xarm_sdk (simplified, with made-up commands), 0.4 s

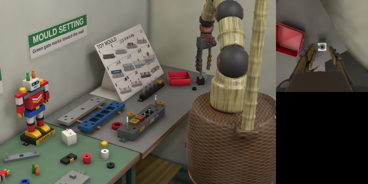R 144 -735 76, 0 1 -100, -80 -60 -1, 50. Base. Camera 150 1698 1017, 14 -90 -42, -99 -15 0
arm.set_servo_cartesian([143.6, -735.1, 76.3, -179.4, 0.5, -53.4])
arm.set_gripper_position(323)
base.move(0.0, 0.0, 0.0)

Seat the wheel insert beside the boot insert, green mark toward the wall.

arm.set_servo_cartesian([144.1, -736.1, 69.0, -180.1, 0.2, -53.6])
base.move(0.1, -0.2, 0.0)
